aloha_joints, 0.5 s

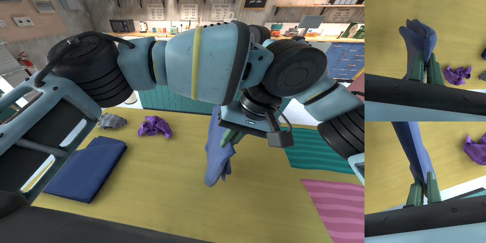R joints 110 15 -64 66 85 -105 53, 592 -85 1097, 0 18 -98, 6 98 17, 8. L joints 129 -6 -89 84 107 -101 87, 392 -80 1095, 0 18 -98, 5 98 18, 7. Torso joints 449. Base. Head 9 43. Camera 171 12 1368, 72 11 -68, 15 -99 0
[2.255, -0.099, -1.557, 1.465, 1.875, -1.769, 1.522, 0.07, 1.924, 0.267, -1.124, 1.148, 1.482, -1.830, 0.929, 0.07, 0.449, 0.000, 0.000, 0.000, 0.149, 0.749]

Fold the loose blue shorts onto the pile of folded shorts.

[2.365, -0.082, -1.590, 1.469, 1.982, -1.774, 1.467, 0.04, 1.981, 0.261, -1.128, 1.132, 1.543, -1.834, 0.977, 0.06, 0.449, 0.000, 0.000, 0.000, 0.149, 0.749]
